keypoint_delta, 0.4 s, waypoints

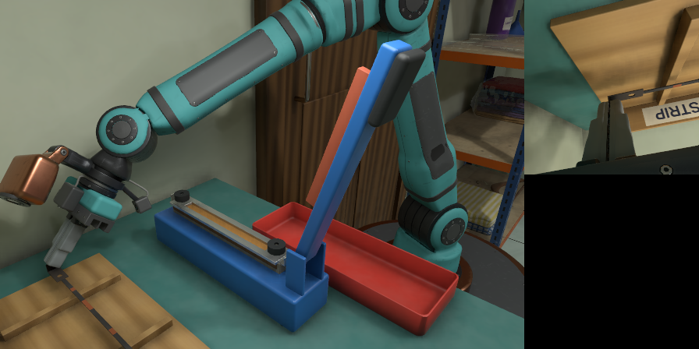R -326 392 515, -47 72 -51, 73 0 -68, 0. Camera 442, 0 43 90, 100 0 0

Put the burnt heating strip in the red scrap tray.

R523459522496500503503500497
